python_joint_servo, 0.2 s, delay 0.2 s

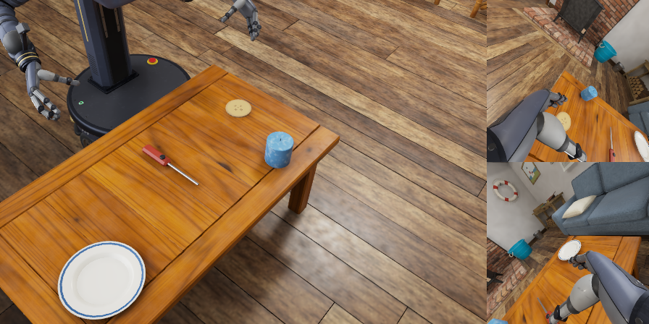R joints -56 14 51 140 58 -31 70, 312 -434 255, 81 44 -39, 43 -90 -12, 96, tips 15 -12 123, 21 106 124, 4 106 125, -13 107 122, -28 104 102. L joints -12 18 12 140 44 -74 77, 427 179 251, 31 -86 -40, -81 -46 37, 96, tips 15 12 123, 21 -106 124, 4 -106 125, -13 -107 122, -28 -104 102. Torso joints 406. Camera 1293 -895 1124, -40 53 -75, 76 64 5
right.servo_j([-0.984, 0.243, 0.887, 2.443, 1.011, -0.543, 1.224])
right.gripper.move(0.096)
right.move_thumb(0.015, -0.012, 0.123)
right.move_index(0.021, 0.106, 0.124)
right.move_middle(0.004, 0.106, 0.125)
right.move_ring(-0.013, 0.107, 0.122)
right.move_little(-0.028, 0.104, 0.102)
left.servo_j([-0.211, 0.308, 0.205, 2.452, 0.762, -1.298, 1.337])
left.gripper.move(0.096)
left.move_thumb(0.015, 0.012, 0.123)
left.move_index(0.021, -0.106, 0.124)
left.move_middle(0.004, -0.106, 0.125)
left.move_ring(-0.013, -0.107, 0.122)
left.move_little(-0.028, -0.104, 0.102)
torso.move(0.406)

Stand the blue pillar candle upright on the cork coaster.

right.servo_j([-0.985, 0.245, 0.896, 2.450, 1.012, -0.549, 1.233])
left.servo_j([-0.203, 0.313, 0.206, 2.458, 0.764, -1.308, 1.347])
torso.move(0.381)
